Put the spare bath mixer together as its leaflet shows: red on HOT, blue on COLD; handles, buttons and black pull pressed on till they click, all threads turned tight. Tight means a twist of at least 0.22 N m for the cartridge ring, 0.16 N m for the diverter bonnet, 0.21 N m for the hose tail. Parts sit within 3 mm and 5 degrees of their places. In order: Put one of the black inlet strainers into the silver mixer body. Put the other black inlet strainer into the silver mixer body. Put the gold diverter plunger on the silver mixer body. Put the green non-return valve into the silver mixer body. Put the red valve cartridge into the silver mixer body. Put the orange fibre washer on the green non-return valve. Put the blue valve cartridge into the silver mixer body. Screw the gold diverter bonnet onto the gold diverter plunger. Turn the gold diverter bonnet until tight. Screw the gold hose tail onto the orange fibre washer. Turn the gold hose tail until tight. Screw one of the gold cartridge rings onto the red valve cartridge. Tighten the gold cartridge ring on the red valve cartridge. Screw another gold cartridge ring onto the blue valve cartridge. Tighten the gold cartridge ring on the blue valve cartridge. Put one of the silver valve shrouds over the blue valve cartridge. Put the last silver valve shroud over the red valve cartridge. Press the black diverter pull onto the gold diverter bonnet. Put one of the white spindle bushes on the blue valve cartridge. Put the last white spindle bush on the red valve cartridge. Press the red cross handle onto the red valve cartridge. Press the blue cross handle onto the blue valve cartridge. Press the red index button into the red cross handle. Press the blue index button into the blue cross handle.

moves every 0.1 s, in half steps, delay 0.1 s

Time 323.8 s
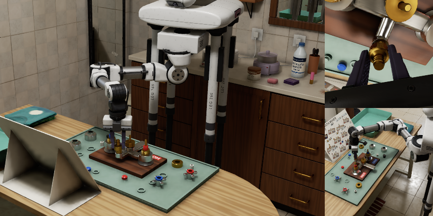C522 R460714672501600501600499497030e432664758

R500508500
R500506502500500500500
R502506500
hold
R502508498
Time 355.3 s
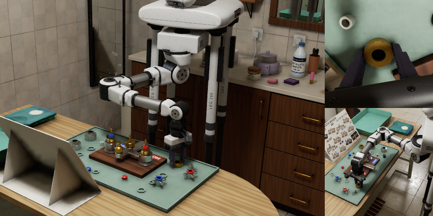C522 R520732674499600500422499437044e447671728

hold
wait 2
R496482500500486500500
R488462499500468500500
R478450499500436500500
R468446496500408500500
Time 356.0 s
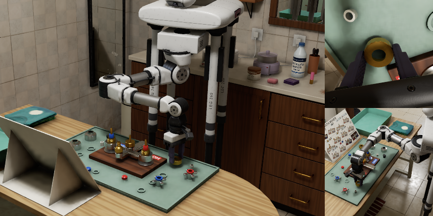C522 R518727674499600500434499425044e446669728

R462444495498394502500e484476523
R460444495498388502500
R460446495500388500500
R460446493500388500500
R458444493498388502500
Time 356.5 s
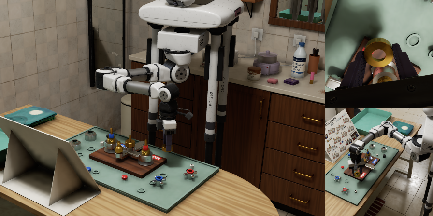C522 R507711673500600499537499407044e441661735

R458446495498388502500e489492521
R456448497500388502500e488486523
R452454495500388502500e488464529
R446464492498390500500e490470527
R444478492498398500500
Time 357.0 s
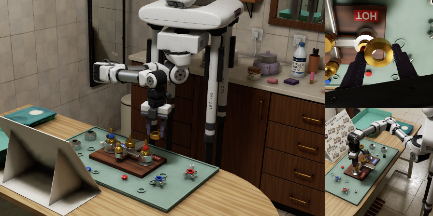C522 R494698671501600499599499484044e438655742

R456500495500424502500
R474516498500452502500
R490516499500476502500
hold
hold
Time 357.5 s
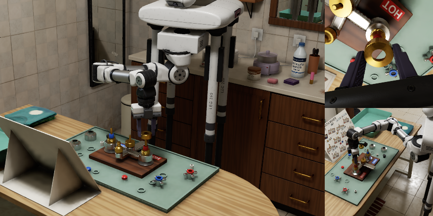C522 R488700671501600500597499525044e437658745

hold
R500522500
R498542500
R498552500502500502500
R500548500
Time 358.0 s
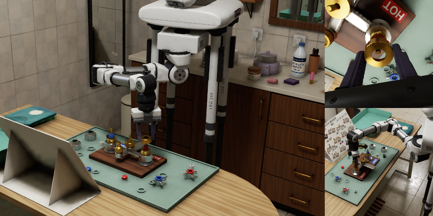C522 R487707671500600500597500525044e437661745

R500538500
R498526502
R500520500
R500518500
R500510500
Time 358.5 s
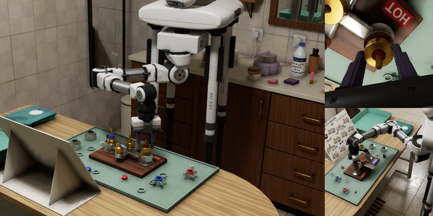C522 R488715671500600501597500525044e437665745

hold
hold
R500502500500544500500
R500502500500588500500
R500502500502606500500e500502498
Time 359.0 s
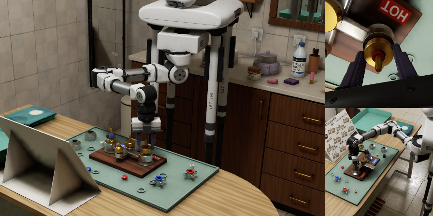C522 R488715671499600500600501494044e437664745

R500502500502606500500
R500502500500606500500
R500502500500606500500
R500502500500608500500
R500502500500608500500e500500500
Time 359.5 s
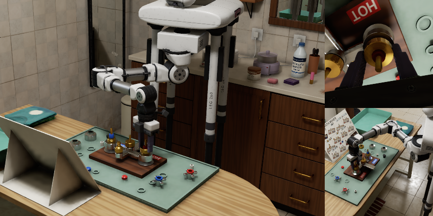C522 R488715671499600500558501418044e437664745

R500502500500606500500
R500502498500606500500
R500502498500608498500
R500502498500608498500e500502500
R500502498500606500500
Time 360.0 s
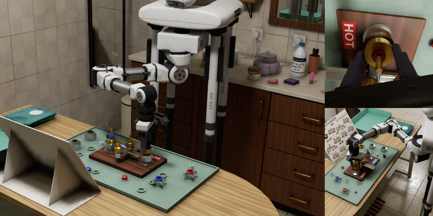C522 R488715671499600500463500407044e437662745

R500502498502606500500
R500502498500608498500
R500502498500608498500e500504500
R500502498500606498500
R500502498500606498500
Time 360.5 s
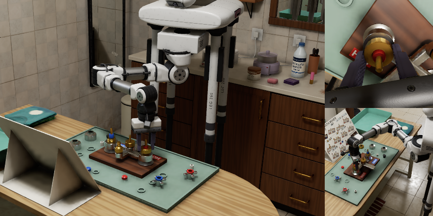C522 R488715671499600501401499490044e437662745

R500502498500608498500
R500502498500608498500
R498502498500606498500e500502500
R498502498500606500500
R498502498498608500500
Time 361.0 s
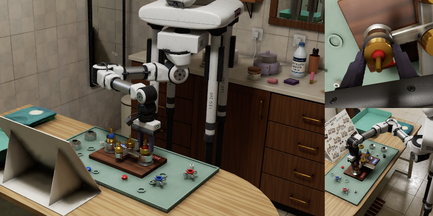C522 R488715671499600501437499578044e437660745

R498502498498608500500
R498502498500608500500
R498502498500606500500e500496502
R498502498500606500500
R498500498500600500500e500500500
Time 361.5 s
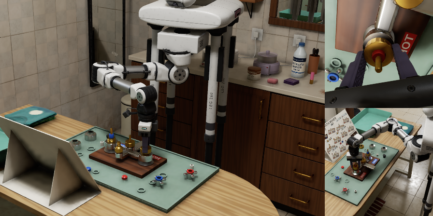C522 R488715671500600501521499598044e437659745

R498500500500564500500
hold
R498500500500504500500
hold
hold
R498502500500500500510
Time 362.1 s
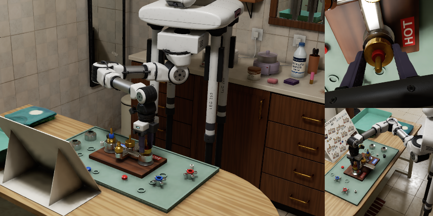C522 R488715671499600501557500582044e437658745

R498502500500500500508
hold
hold
R500498500500492500500
R500498500500454500500
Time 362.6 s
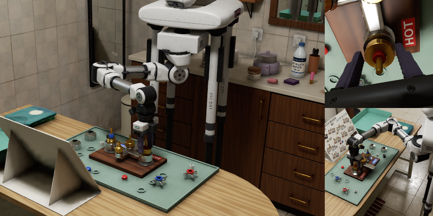C522 R487715671499600501555500584052e437659746

R500500500500412500500
R502500500500392500500
R502500500500390500500
R500500500498390500500
R498500500498390500500
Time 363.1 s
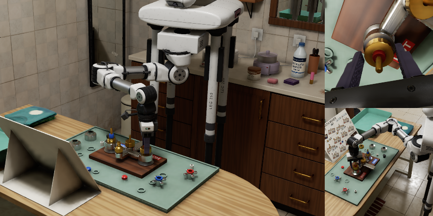C522 R488715671500600501466499594052e437660745

R500500500500390502500
R500500498500390502500
R500500498500388500500
R500500500500388500500
R500500502498390500500
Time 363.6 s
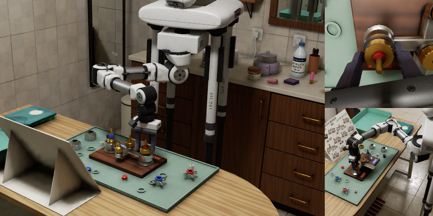C522 R488715671499600501404499529052e437660745

R500500500498390500500e498512504
R500500500500390500500
R500500500500390500500
R500500500500390500500
R500500500500390500500
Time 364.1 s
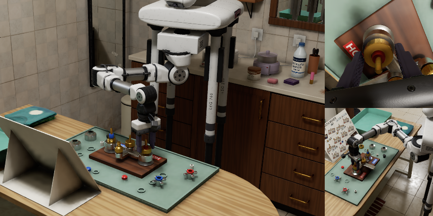C522 R488715671499600500433500426052e437663745

R500500500500390500500
R500500500500388500500
R500500500500388500500
R500500500500390500500
R500500500500390500500
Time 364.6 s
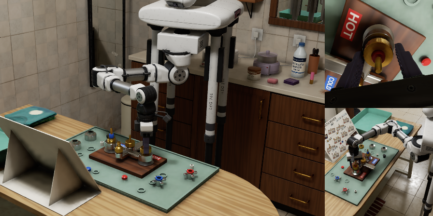C522 R488715671500600501519501402052e437663745

R500500500498390500500
R500500500498390500500
R500500500500390500500
R500500500500390502500
R500500500500390502500
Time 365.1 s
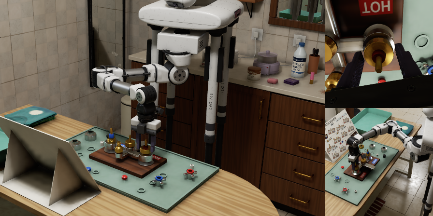C522 R488715671499600501597501475052e437664745

R500500500500388500500
R500500500500396500500
R500500500500436500500
R500500500500476500500
hold
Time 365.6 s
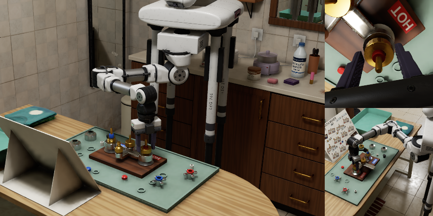C522 R488715671499600501590500544052e437664745

R500500500500500500480
hold
hold
hold
R498500500500508500500
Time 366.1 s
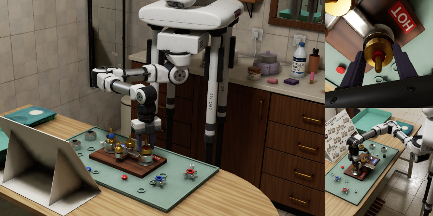C522 R488715671499600501590500544044e437664745

R498500500500546500500e498506500
R498502500500588500500
R500502500500608500500
R500502500500610500500
R500502500500610500500e500500500
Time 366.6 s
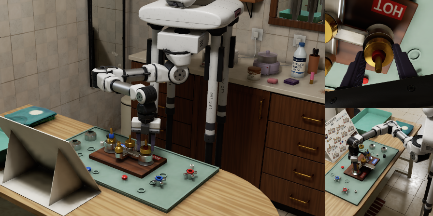C522 R488715671499600501598501481044e437664745

R500502500500610500500
R500500500500612500500
R500500500500612500500
R500500500500610498500e500504500
R500500500500610498500
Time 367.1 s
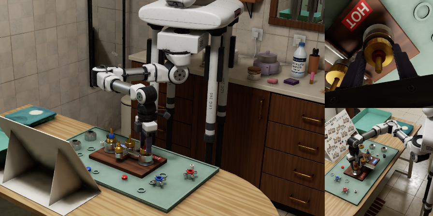C522 R488715671499600500525501403044e437664745

R500500498500610500500
R500500498500610500500
R500500498500612498500
R500500498500612498500e500502500
R500500498500610498500
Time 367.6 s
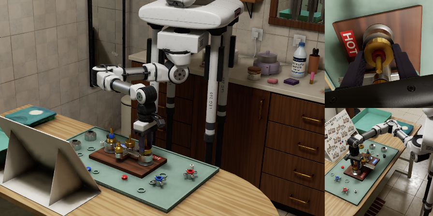C522 R488715671499600500438500422044e436663745

R500500498500610498500
R500500498500612498500
R500500498500612498500
R500500498500610498500e500502500
R500500498500610498500
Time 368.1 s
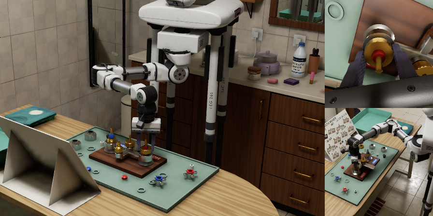C522 R488716671499600501401499513044e437661745

R500500498500610498500
R498500498500612498500
R498500498500612500500
R498500498500610500500e500500500
R498500498500610500500
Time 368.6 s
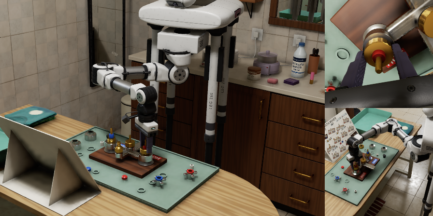C522 R488716671500600501469499595044e437660745

R498500498500612500500
R498500498500612500500
R498500498500602500500e500498500
R498500500500564500500
R498500500500524500500
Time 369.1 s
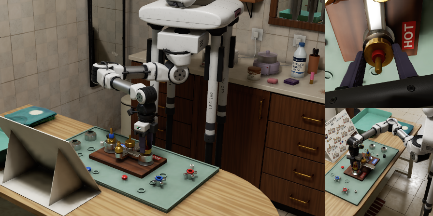C522 R488716671500600501555500584044e437659745

hold
hold
R498500500500500500510
R498500500500500500508
hold
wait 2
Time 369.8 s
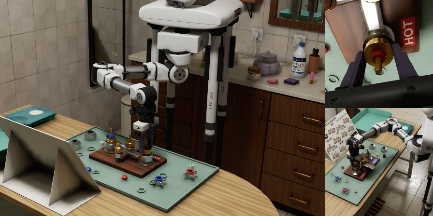C522 R488716671500600501557500582052e437659746

hold
R502500500500492500500
R500500500500454500500
R500500500500414500500
R500500500500394500500
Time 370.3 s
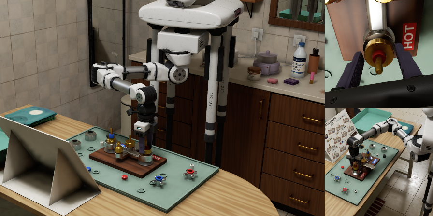C522 R488716671500600501536499593052e437659746

R500500500500390502500
R500500500498388502500
R500500500500388500500
R500500500500390500500
R500500500500390500500e500510500
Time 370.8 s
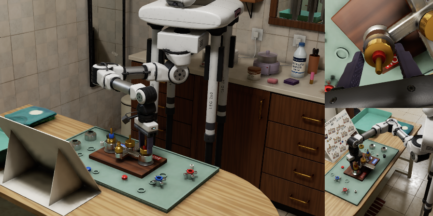C522 R488716671499600501431499573052e437660745

R500500500500390500500
R500500500500390500500
R500498500498390500500
R500500500498388500500
R500500500500388500500
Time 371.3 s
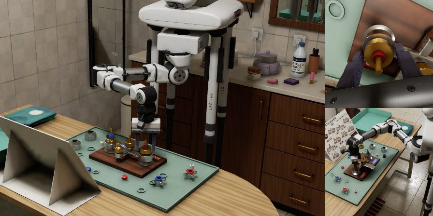C522 R488716671499600500402499479052e437662745

R500502500500390500500
R500500500500390500500
R500500500500390500500
R500500500500390500500
R500500500500390500500
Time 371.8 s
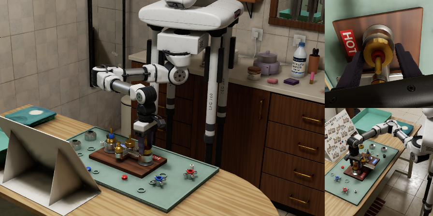C522 R488716671500600501468501405052e437663745

R500500500500390500500
R500500500500390500500
R500500500498388500500
R500500500498388500500
R500500500500390500500
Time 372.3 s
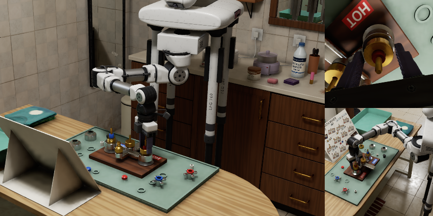C522 R488716671500600500565500424052e436664745

R500500498500390502500
R500500498500390500500
R500500500500390500500
R500500502500390500500
R500500502500396500500
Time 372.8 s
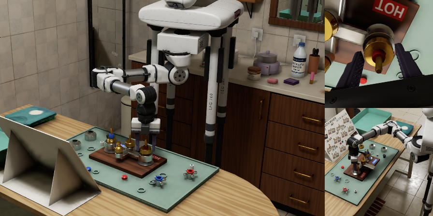C522 R488716671500600501600500506052e437664745

R500500500500434500500
hold
hold
R500500500500500500480
hold
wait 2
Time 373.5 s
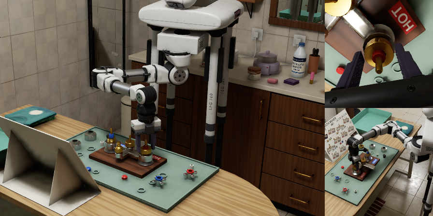C522 R488716671500600501590500544052e437665745

hold
hold
R498500500500508502500
R498500500500546502500
R500500500500588500500e498504502
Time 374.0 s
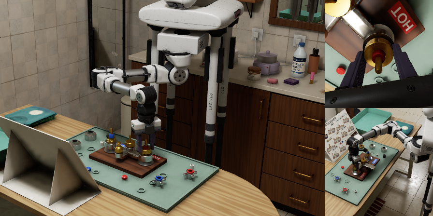C522 R488716671500600501591500542044e437665745

R500500500500608500500
R500500500500610500500
R500500500500610500500
R500500500500610500500e500500500
R500500500500610500500
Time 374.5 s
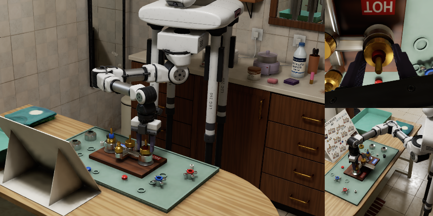C522 R488716671500600501588501452044e437664745

R500500500500610500500
R500500500502612500500
R500500500502612500500e500502498
R500500498500610500500
R500500498500610498500
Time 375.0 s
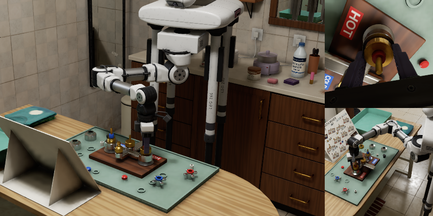C522 R488716671499600500504500400044e436664745

R500500498500610498500
R500500498502610498500
R500500498502612500500
R500500498500612500500e502500496
R500500498500610500500
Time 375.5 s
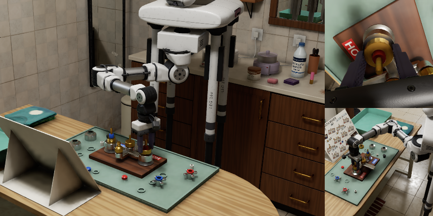C522 R488716671499600501417500444044e437662745

R500500498500610500500
R500500498500612500500
R500500498500612500500e500496500
R498500498500610500500
R498500498500610500500
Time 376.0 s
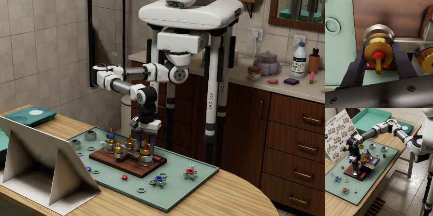C522 R488716671499600501414499552044e437661745

R498500498500612500500e500498500
R498500498500612500500
R498500498500610500500
R498500498500610500500
R498500498500612500500e500498500
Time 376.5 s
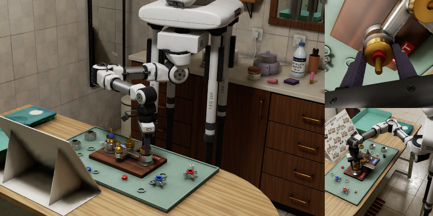C522 R488716671500600501489499599044e437660745

R498500498500604500500
R498500500500564500500
R498500500500524500500
hold
hold
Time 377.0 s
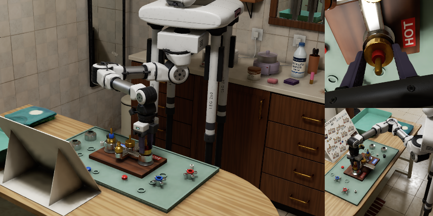C522 R488716671499600500557500583044e437660746

R498500500500500500510
R498500500500500500509
hold
hold
R500500500500492500500
R502500500500458500500
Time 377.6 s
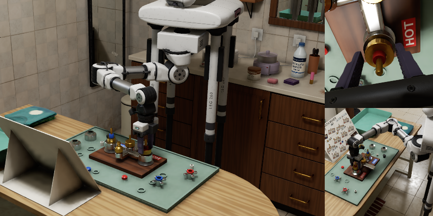C522 R487716671499600500556500583053e436660746

R502500500500420500500
R500500500500402500500
R500500500500400500500
R500500500500400500500
R500500500500400502500
